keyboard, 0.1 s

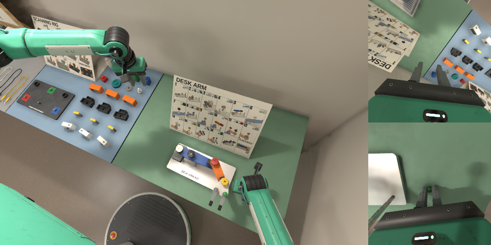R 155 951 99, 0 100 0, 96 0 -29, 13. L -258 647 492, 0 100 0, -100 0 5, 37. Base. Camera 968, -10 90 42, 99 11 0

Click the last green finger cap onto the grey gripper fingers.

R> a1 r14 x13
